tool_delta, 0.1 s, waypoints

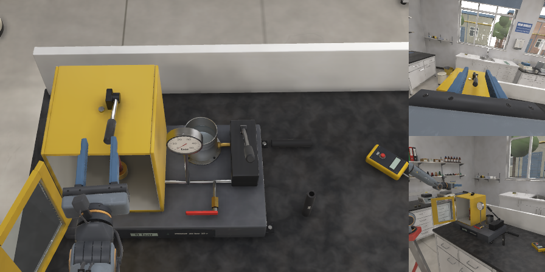R -244 1065 662, -7 7 99, 100 -1 7, 52. Camera 2469, -1 84 54, 100 2 0

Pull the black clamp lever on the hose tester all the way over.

R477498488501489500500
